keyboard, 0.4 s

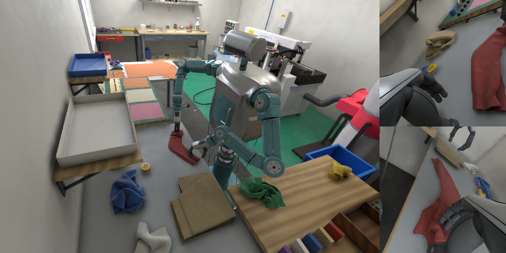R -31 836 1093, 0 100 0, -4 0 -100, 42, tips 15 19 125, 21 77 125, 4 74 125. L 100 747 730, 0 100 0, 100 0 -2, 45, tips 15 -17 124, 21 -77 126, 4 -77 125. Base. Camera 860, 4 59 80, 100 -7 0

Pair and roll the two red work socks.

R> a1 r3 w3 k4 x1 index 0 -1 0 L> x1
